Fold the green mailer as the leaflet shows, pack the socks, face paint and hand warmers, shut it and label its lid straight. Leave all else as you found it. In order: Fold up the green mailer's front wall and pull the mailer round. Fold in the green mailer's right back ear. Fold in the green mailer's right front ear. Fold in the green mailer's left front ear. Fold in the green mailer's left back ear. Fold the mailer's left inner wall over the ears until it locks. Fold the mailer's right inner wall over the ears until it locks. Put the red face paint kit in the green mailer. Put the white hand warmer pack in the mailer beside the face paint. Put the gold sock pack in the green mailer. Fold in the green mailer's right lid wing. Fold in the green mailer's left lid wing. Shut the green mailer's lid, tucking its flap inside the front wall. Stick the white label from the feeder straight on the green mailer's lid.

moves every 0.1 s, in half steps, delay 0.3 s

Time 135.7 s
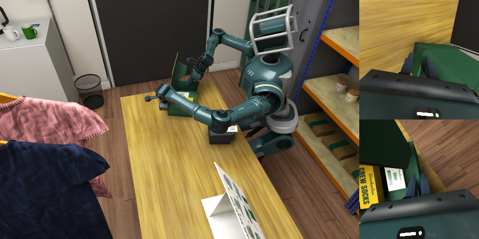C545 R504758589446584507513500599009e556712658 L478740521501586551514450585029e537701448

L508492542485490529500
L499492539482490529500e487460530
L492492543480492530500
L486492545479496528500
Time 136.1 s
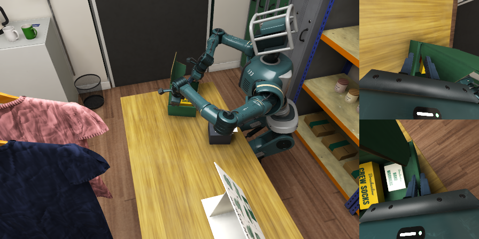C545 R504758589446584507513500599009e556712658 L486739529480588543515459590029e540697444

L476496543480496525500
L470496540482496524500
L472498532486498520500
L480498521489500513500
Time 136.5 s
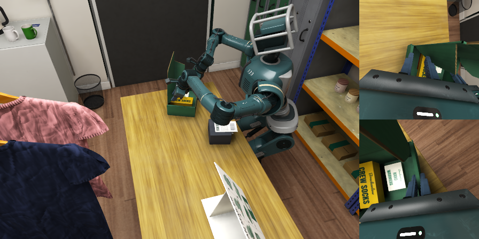C545 R504758590446584508514500599009e556712658 L485738537459587529516476596029e537690452

L487500510
hold
hold
hold
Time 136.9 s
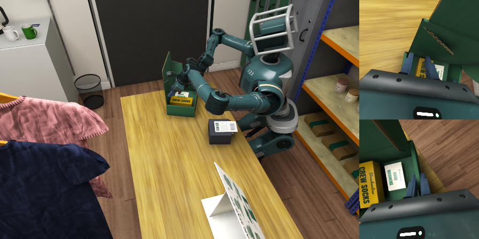C545 R504758590446584508515500599009e556712657 L480738543447583519517489598030e532686462

L506500494501500497500
L516500488506500494500
L536498478511500491500
L553496472512500489500
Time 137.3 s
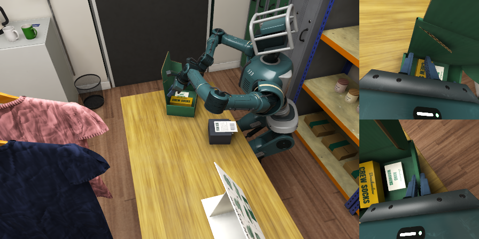C545 R504758590446584508515500599009e556712657 L479738543447583518517489598030e532686463

L561488477513494490500
L558476488513488495500e529490465
L542460501517482497500
L523448512520474498500
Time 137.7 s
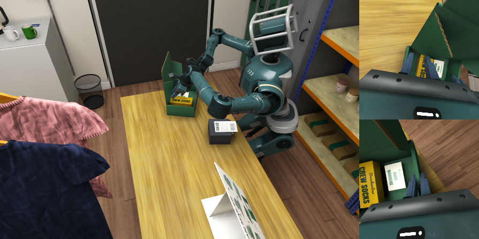C545 R504758590446584508515500599009e556712657 L486737539451584523516482597030e536687455

L509444520521470500500
L502442524522470502500
L499444526521470500500
L497446527521470500500
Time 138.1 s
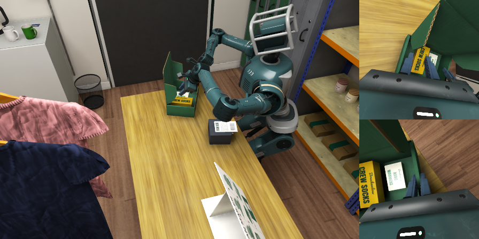C545 R504758590446584508515500599009e556712657 L495730539450582527503470595030e540685451

L493446529521470500500e500468528
L491448528523470501500e501468530
L487450530523470501500
L486452531521470500500
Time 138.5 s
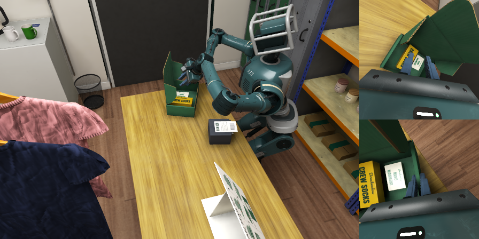C545 R504758590446584508515500599009e556712657 L495718544444578528482456588030e540679455

L484454532521470500500
L483454530522470502500
L482456529522470502500
L480456530521470500500
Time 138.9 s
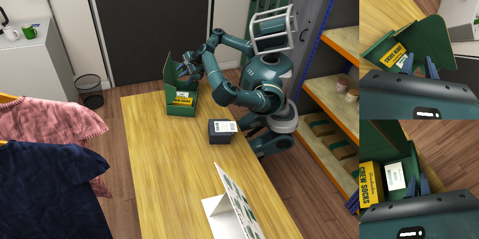C545 R504758589446584508515500599009e556712657 L493707551438574526464443574030e539673462

L480458530521470500500
L479460528522470502500
L478462526522470502500
L477462525522470502500
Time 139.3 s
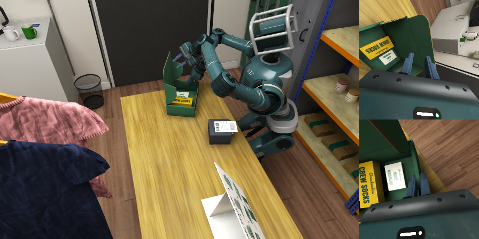C545 R504758590446584508515500599009e556712657 L489697557432570523449433554030e538668471

L478464522521470500500e509480543
L480466518519472501500
L486474515514480501500
L489484509510488501500
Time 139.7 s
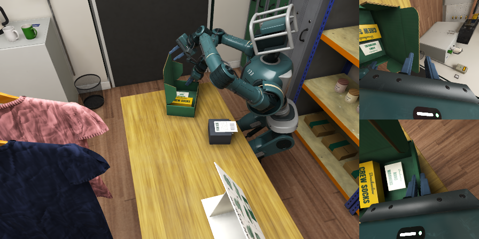C545 R504758590446584508515500599009e556712657 L484689563427566517440426530030e538665481

L495492503504494500500
hold
L500500500
hold
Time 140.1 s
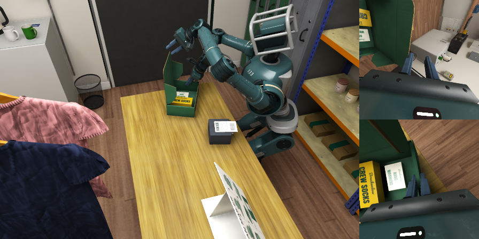C545 R504758590446584508515500599009e556712657 L481683566425564513437423512030e539662487

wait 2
L485504502500500500532
L466506505
L442514512500502500500
L428522515
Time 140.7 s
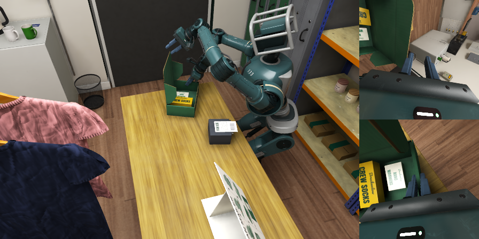C545 R504758590446584508514500599009e556712657 L480683566425564513436424511030e539662488

L432530513
L449534511
L472528504
L493520499
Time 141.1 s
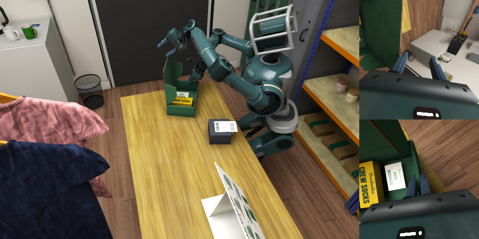C545 R504758589446584508514500599009e556712657 L470686568425565513436424511060e536666492

L514510497
L532508496
L549508493499502498500
L559510490
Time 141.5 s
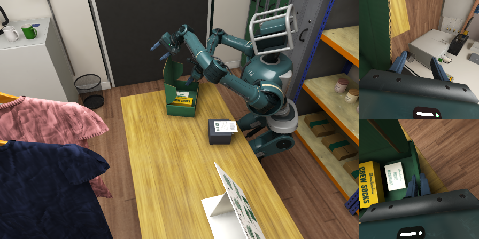C545 R504758589446584508514500599009e556712657 L463692570425565513436424511062e533669495

L562512488500500496500
L563512489
L561516490499500494500
L560522491497500490500e512488484
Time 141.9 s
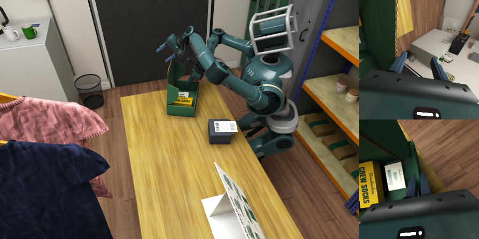C545 R504758589446584508514500599009e556712657 L472693568425565514436424512062e534668489

L554528490497500483500e508492491
L548534491496500477500
L540538493494500469500
L530538497494500465500
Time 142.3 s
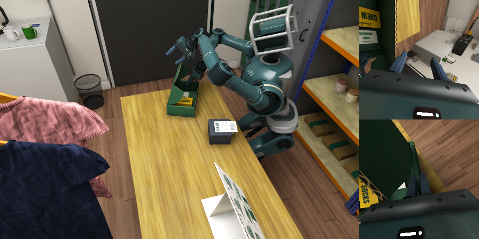C545 R504758589446584508514500599009e556712657 L485697566428568513433427512061e537665485

L520540498493502463500
L514544501493502460500
L507546501493502460500
L503546501493502460500
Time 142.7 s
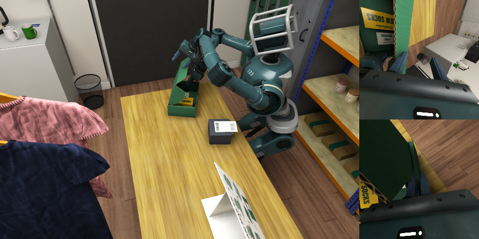C545 R504758589445583507513500599009e556712658 L493704564442581510420441514061e536667485

L501546502492500461500
L497544502492500461500
L495542503492500461500
L494540501494500462500
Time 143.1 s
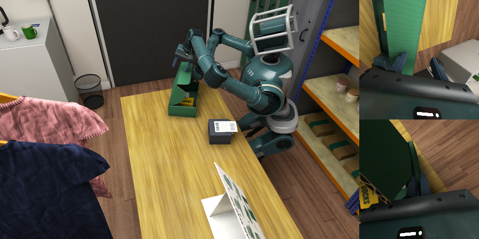C545 R504758589445583507512500599009e556712658 L494711564466594507408466517061e532672489

L494538501494500465500
L494532501495500466500
L494526501495500475500
L494520501498500485500
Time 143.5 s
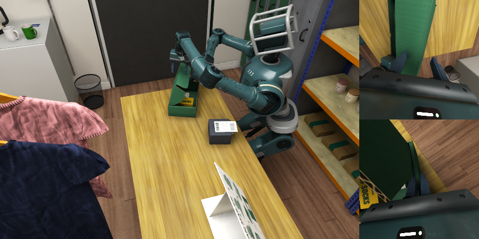C545 R504758589446584507513500599009e556712658 L493718564494600501402494518062e527678497

L496514500499500494500
hold
hold
hold
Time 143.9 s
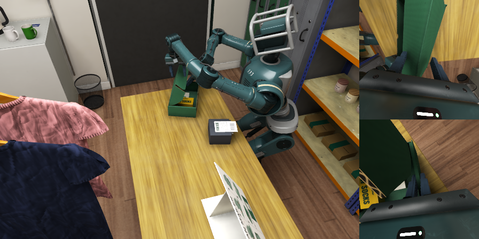C545 R504758589446584507513500599009e556712658 L493722564513599498403513518062e525684504

L496504500501500502483
L496506500
hold
L497508499500500504500
hold
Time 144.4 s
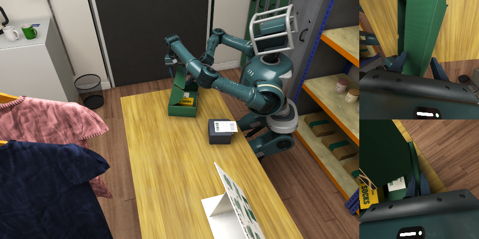C545 R504758589446584507513500599009e556712658 L493723564514599497403514518061e525684504

L498508501
hold
hold
R499500503502504499506 L497506499
